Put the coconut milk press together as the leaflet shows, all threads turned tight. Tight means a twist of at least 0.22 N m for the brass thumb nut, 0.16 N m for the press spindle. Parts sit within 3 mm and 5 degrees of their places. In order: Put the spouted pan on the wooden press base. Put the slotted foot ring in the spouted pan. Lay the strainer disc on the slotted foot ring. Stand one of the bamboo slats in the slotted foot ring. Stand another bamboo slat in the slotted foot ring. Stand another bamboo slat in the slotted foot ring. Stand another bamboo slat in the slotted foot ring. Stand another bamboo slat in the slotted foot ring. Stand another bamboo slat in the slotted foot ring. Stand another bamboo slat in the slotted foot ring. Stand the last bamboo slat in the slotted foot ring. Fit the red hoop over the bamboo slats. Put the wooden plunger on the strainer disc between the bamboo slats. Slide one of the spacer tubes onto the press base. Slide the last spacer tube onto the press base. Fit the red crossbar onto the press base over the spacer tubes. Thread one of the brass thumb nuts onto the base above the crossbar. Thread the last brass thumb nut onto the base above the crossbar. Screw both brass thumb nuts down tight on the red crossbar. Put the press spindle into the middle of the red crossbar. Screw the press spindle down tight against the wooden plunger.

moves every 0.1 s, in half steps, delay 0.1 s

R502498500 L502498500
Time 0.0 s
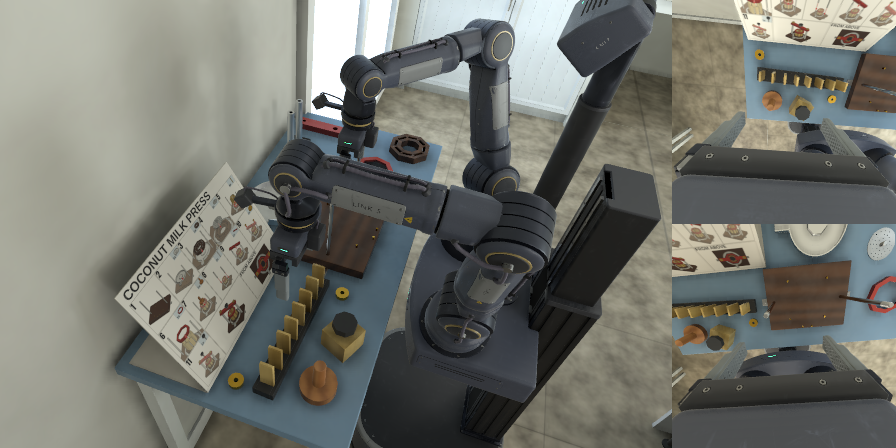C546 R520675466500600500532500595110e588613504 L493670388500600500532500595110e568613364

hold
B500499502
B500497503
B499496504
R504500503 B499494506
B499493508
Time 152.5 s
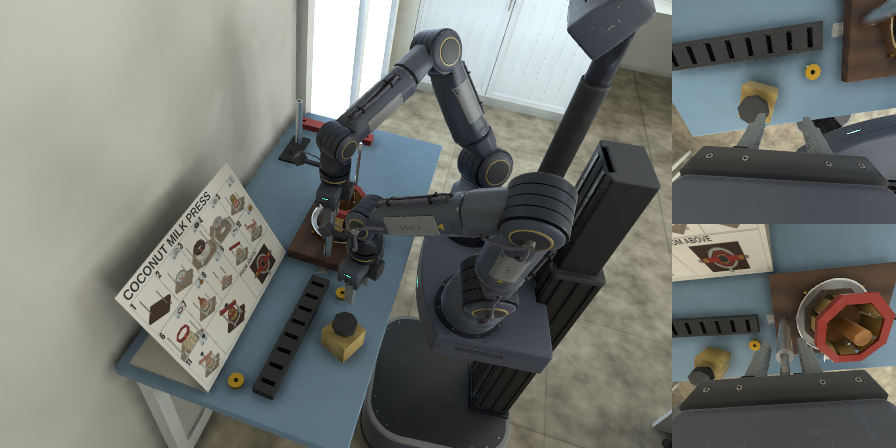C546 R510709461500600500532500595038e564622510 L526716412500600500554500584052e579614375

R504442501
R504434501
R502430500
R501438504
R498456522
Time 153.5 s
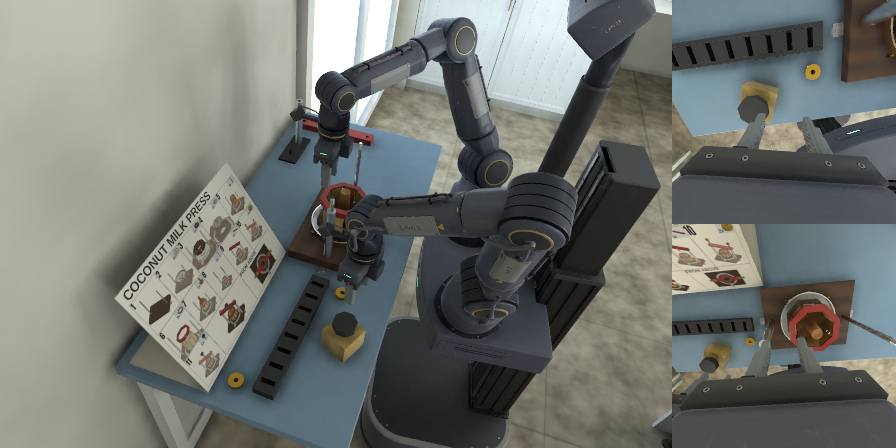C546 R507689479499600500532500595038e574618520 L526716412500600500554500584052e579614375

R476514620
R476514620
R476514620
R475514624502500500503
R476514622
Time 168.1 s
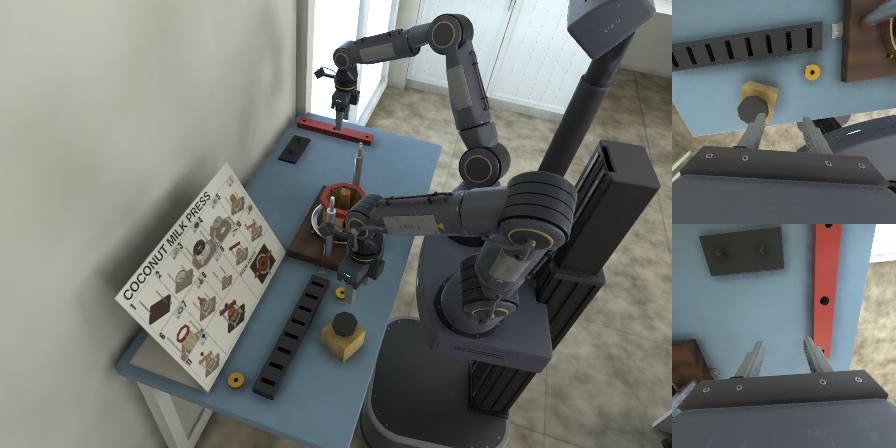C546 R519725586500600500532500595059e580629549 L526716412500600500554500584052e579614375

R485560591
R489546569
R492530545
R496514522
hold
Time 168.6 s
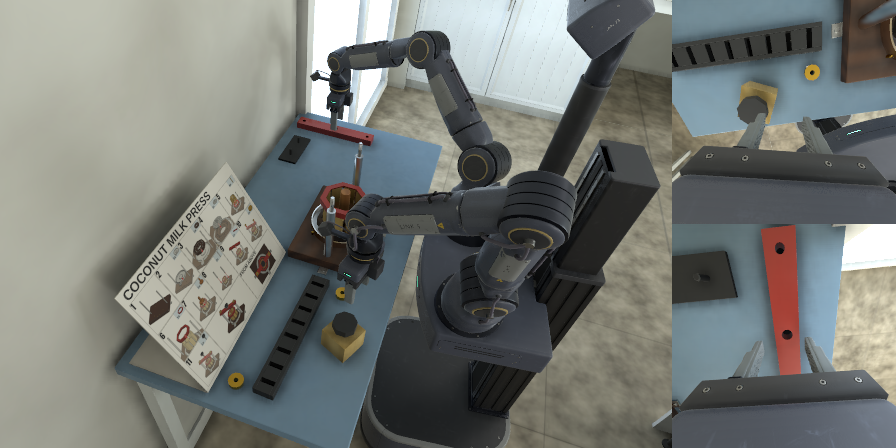C546 R516738605500600501532499595059e571646560 L526716413500600500554500584052e579614375

hold
hold
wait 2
R500496498
hold
hold
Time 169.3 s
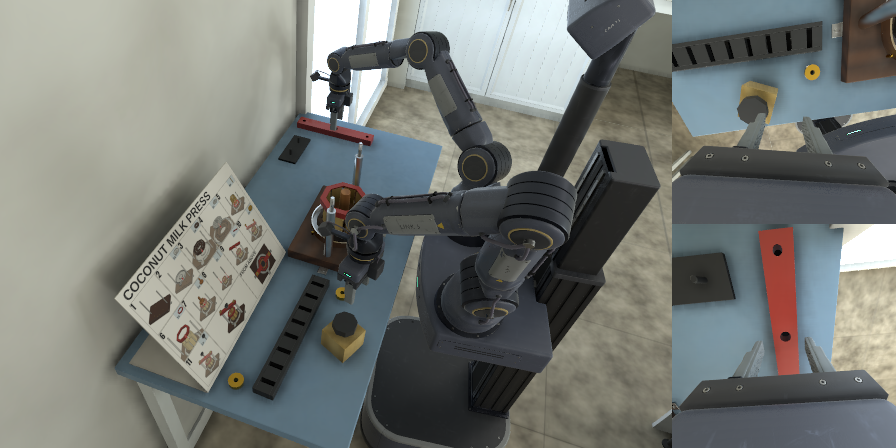C546 R515738605500600501532499595059e571646560 L526716413500600500554500584052e579614375

hold
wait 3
R500520502
R497542504498500502500
R497548504
R500540502
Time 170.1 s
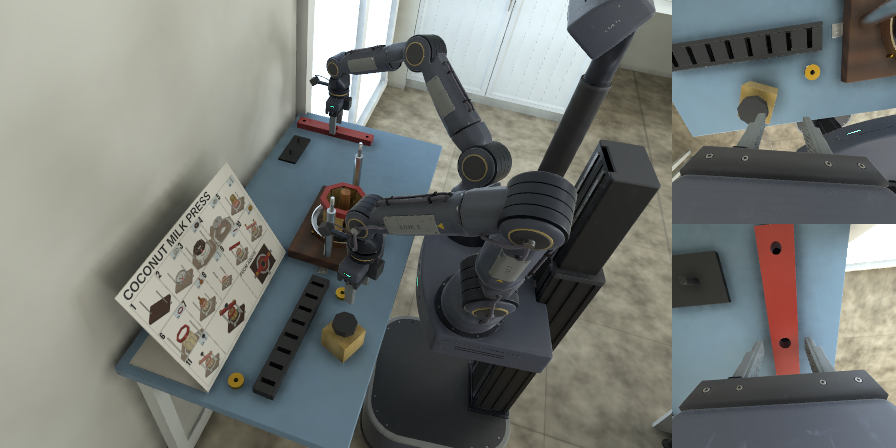C546 R515744606500600500532500595059e569649562 L526716412500600500554500584052e579614375

R502522498
R502508498
hold
R502498498500498500460
R502496498500498500460
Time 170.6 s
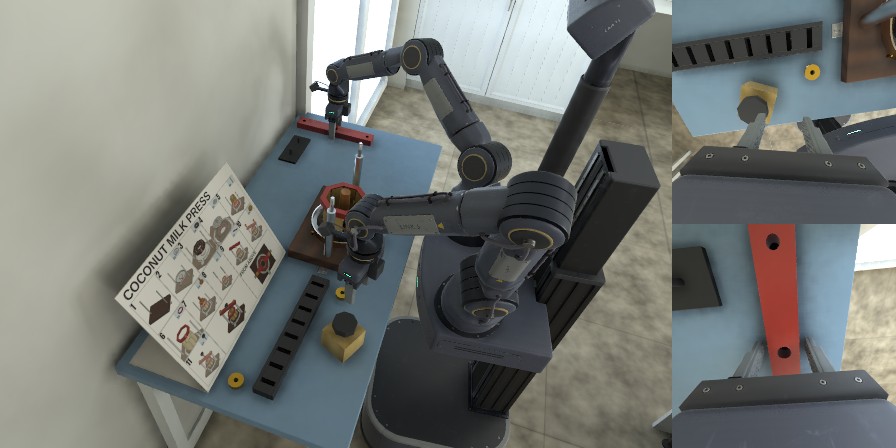C546 R515749606499600500532500595059e568652563 L526716412500600500554500584052e579614375

R500496498500500500460
hold
R502498498500500500460
R502498498500500500490
R502498498500500500490
R502498498500500500490
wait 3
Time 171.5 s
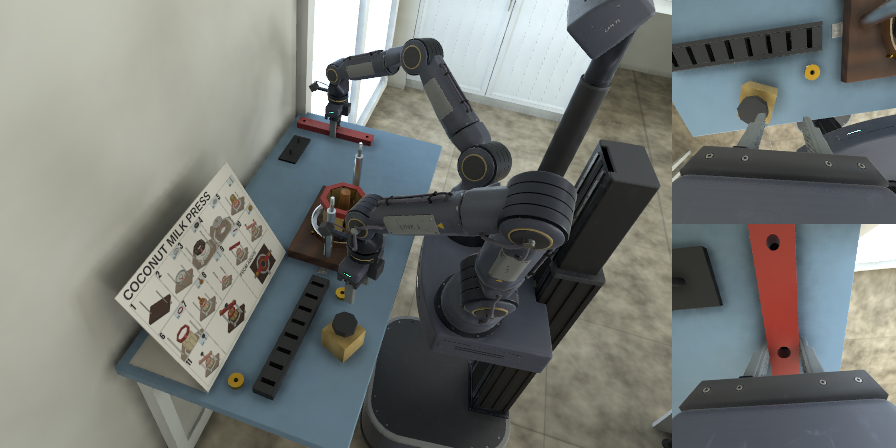C546 R515749606500600500532500595040e568652563 L526716412500600500554500584052e579614375

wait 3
R501480496
R502462490500496500500
R501450470500488500500
R501446445500478500500
R499440421500468500500
R500436403500460500500
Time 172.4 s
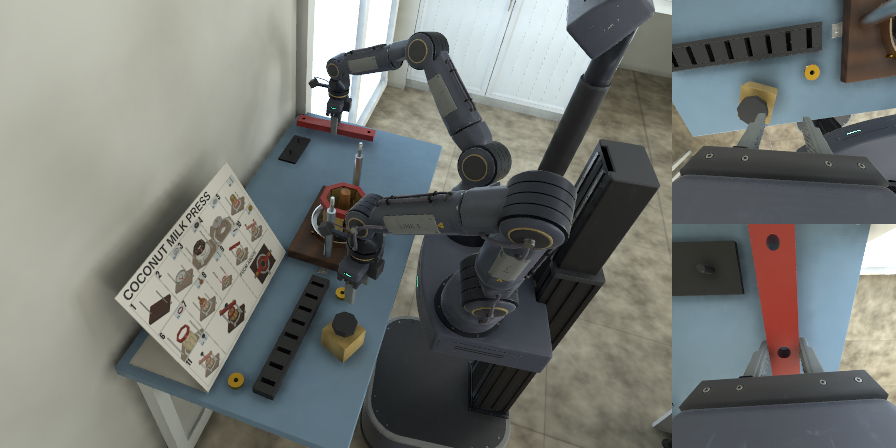C546 R515740600500600499523501597040e571645559 L526716413500600500554500584052e579614375

R500432389500456500500
R501430385500454500500e539444462
R500430389500454500500
R500432389500454500500
R500432389500454500500
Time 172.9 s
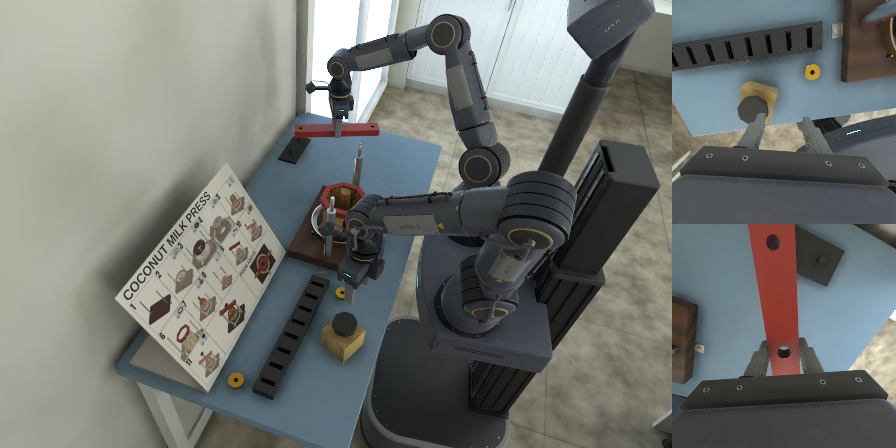C546 R514722569500600500478500597040e582626546 L526716412500600500554500584052e579614375

R501432387498454500500
R502432391498456500500
R500432389500454500500
R501430387500454500500
R502434391498456500500
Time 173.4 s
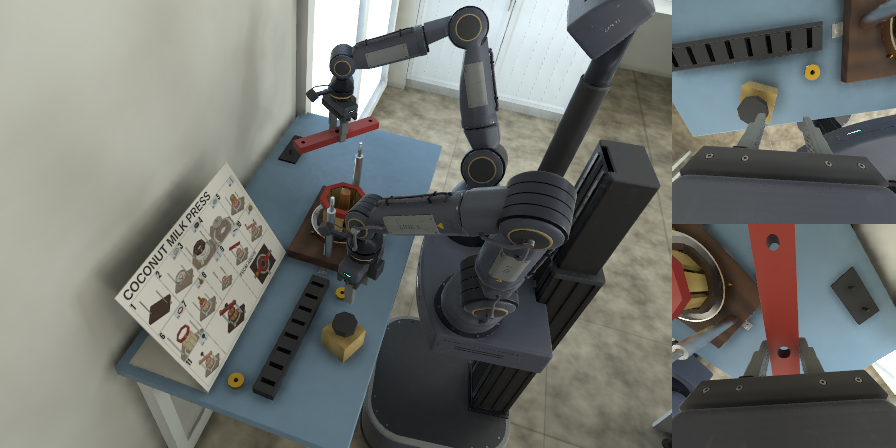C546 R514706541500600500442500581040e587620539 L526716412500600500554500584052e579614375

R501432387498454500500
R500434391500454500500
R500436391500454500500
R500444401498460500500
R501458419498468502500
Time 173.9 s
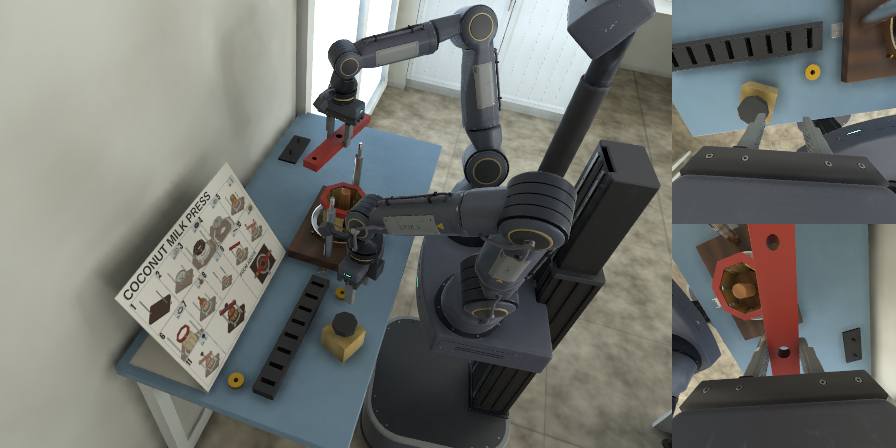C546 R514689512501600501413500549040e587618534 L525716412500600500554500584052e579614375

R501476443500476502500
R503500468500486500500
R502516486
R502514498
hold
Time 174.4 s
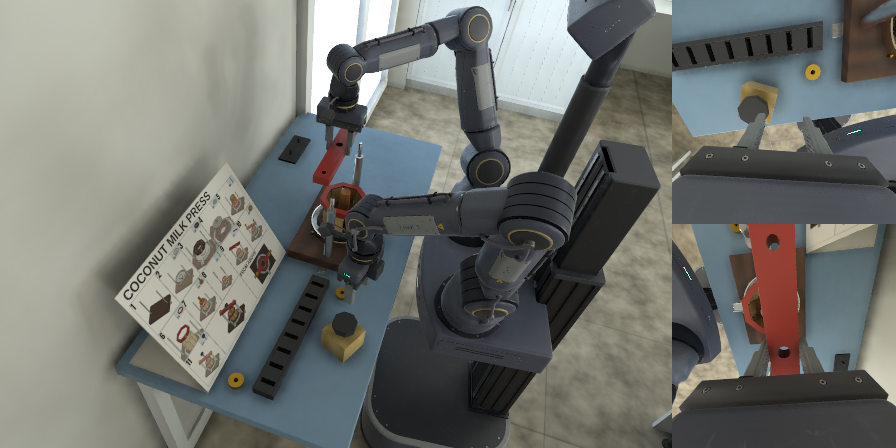C546 R514686498500600500405500532040e584618531 L525716412500600500554500584052e579614375

hold
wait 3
R502496502
hold
hold
hold
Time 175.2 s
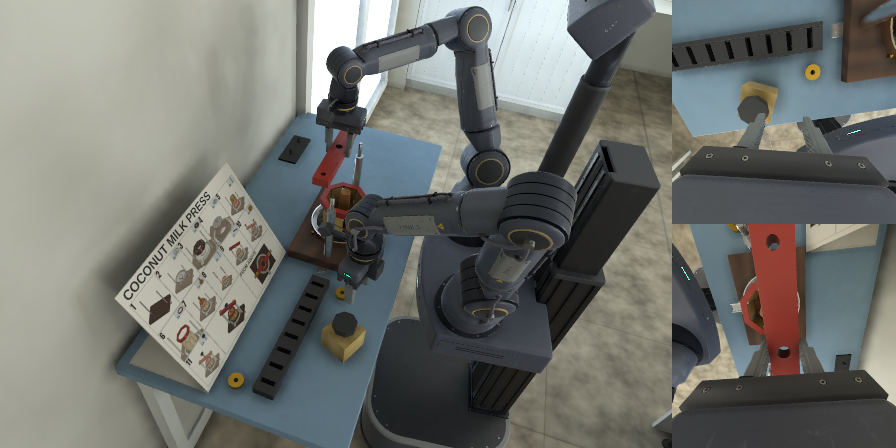C546 R514687498500600500405500532040e584618531 L525716412500600500554500584052e579614375

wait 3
R512498486500498502500
R521502471501498504500
R527502462503500507500
R525504462503500507500
R522506467
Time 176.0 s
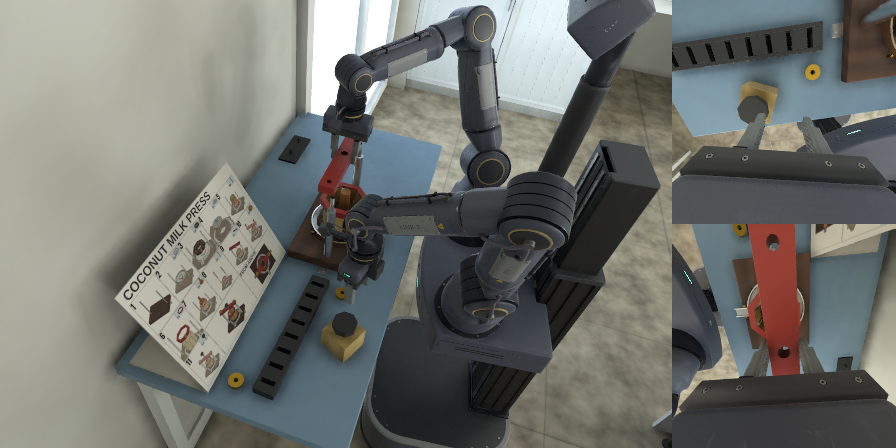C546 R517688492497600501405497532040e586617530 L526716412500600500554500584052e579614375

R516508478499500504500
R508512489
R505512497
R502506500
hold
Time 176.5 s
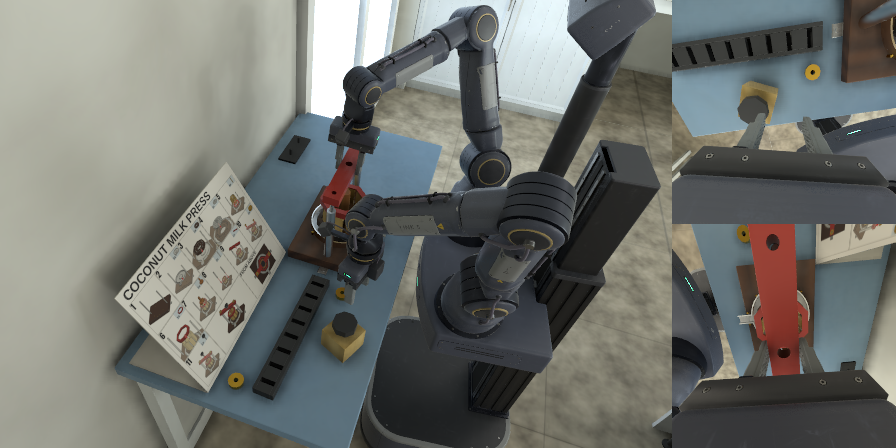C546 R520692488495600501405494532040e587616529 L525716412500600500554500584052e579614375

hold
R502504500
R504514501502500498500
R504518501
R504514499
R504508499
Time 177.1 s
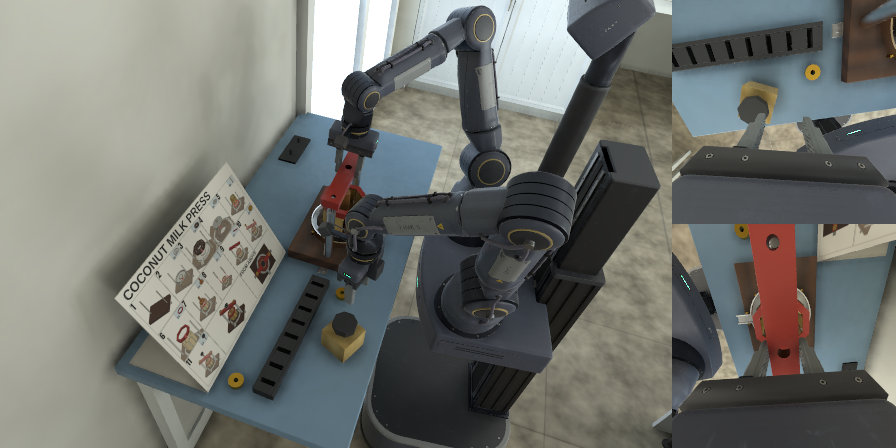C546 R520695488495600502405495532040e585616529 L525716412500600500554500584052e579614375

hold
hold
hold
R504504499497498495500
R502514498495498493500
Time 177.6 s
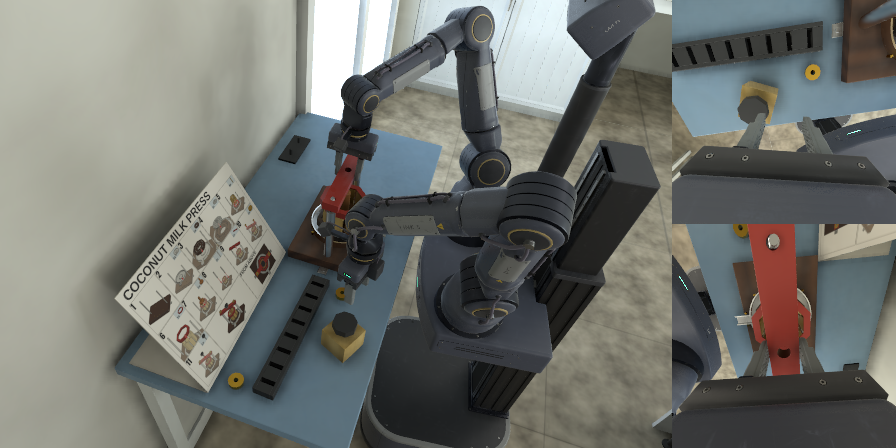C546 R520697488496600502405495532040e585617529 L525716412500600500554500584052e579614375

R502518498497500493500
R502516500499500496500
R502508500
hold
hold
R502496500
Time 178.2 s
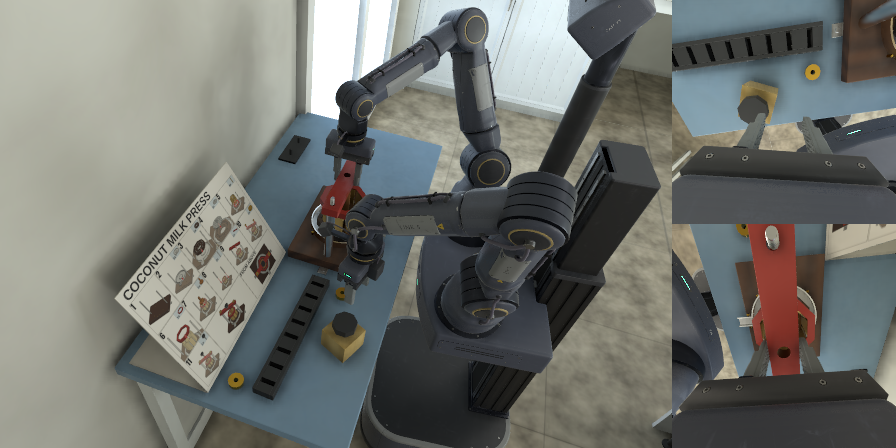C546 R520701488500600500405500532040e581618529 L526716412500600500554500584052e579614375

hold
hold
hold
R502498500500500500516
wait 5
R502500500
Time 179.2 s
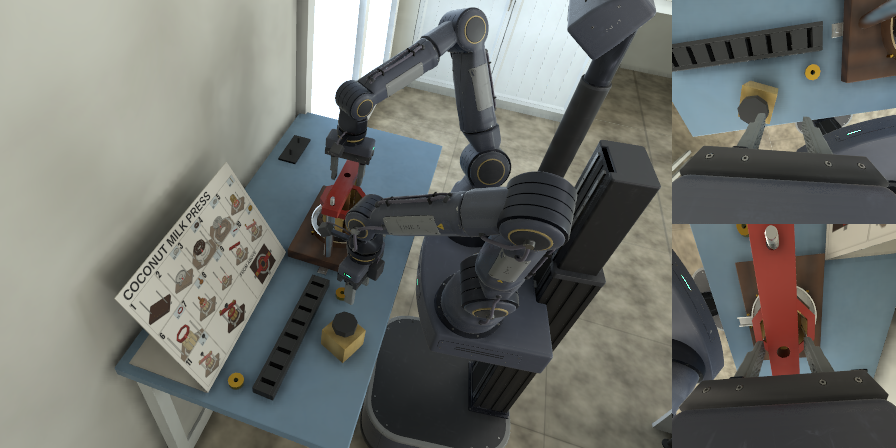C546 R520701488500600500405500532056e581618529 L526716412500600500554500584052e579614375

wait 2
R502478498 L497512516
R504458501500500502500 L492528533
R510452512 L488548551500498500500
R524456526 L486566562
R544466550500502500500 L485576564
